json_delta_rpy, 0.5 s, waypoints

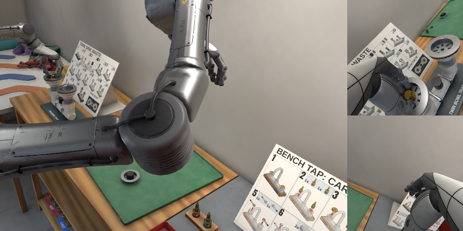R 666 -140 490, 0 0 -100, 100 0 0, 104, tips 9 -10 133, 25 112 135, 7 113 135, -11 113 131. L 404 748 194, -2 0 -100, -97 25 2, 24, tips 15 -30 134, 26 -71 136, 7 -70 135, -11 -46 67. Base. Camera 239 -785 843, 42 75 -51, 88 -46 5

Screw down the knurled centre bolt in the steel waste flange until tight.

{"right": {"position": {"x": 0.9, "y": 0.3, "z": -0.5}, "rotation": {"roll": 0.1, "pitch": 0.0, "yaw": 0.0}}, "left": {"position": {"x": 1.4, "y": -2.3, "z": -1.2}, "rotation": {"roll": -0.2, "pitch": -0.7, "yaw": 51.1}, "grip": 0.22, "thumb": {"thumb_x": 0.4, "thumb_y": -0.4, "thumb_z": 0.2}, "index": {"index_x": 0.1, "index_y": 0.3, "index_z": 0.1}, "middle": {"middle_x": 0.2, "middle_y": -0.2, "middle_z": 0.0}, "ring": {"ring_x": 0.0, "ring_y": 2.6, "ring_z": 5.0}}}
